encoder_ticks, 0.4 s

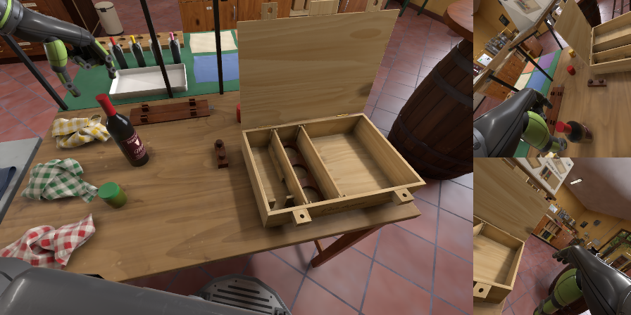R joints -29 63 58 124 77 -62 5, 404 -442 228, 41 4 -91, 90 11 41, 96, tips 15 -12 123, 21 106 124, 4 106 125, -13 107 122, -28 104 102. L joints 128 82 -103 104 105 -76 -4, 431 378 283, 0 0 -100, -88 47 0, 45, tips 15 -5 125, 15 -85 125, 6 -43 75, -10 -40 66, -21 -39 60. Torso joints 364. Base. Head 10 52. Camera 94 13 526, 61 11 -79, 17 -98 0
1716,2763,2703,3458,2919,1340,2105,96,15,-12,123,21,106,124,4,106,125,-13,107,122,-28,104,102,3507,2980,881,3229,3237,1181,2003,45,15,-5,125,15,-85,125,6,-43,75,-10,-40,66,-21,-39,60,364,0,0,2048,2162,2640

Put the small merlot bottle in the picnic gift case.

1716,2763,2703,3458,2919,1340,2105,96,15,-12,123,21,106,124,4,106,125,-13,107,122,-28,104,102,3480,3002,872,3234,3227,1209,1978,32,15,-11,124,15,-76,125,6,-43,75,-10,-40,66,-21,-39,59,364,0,0,2048,2162,2640
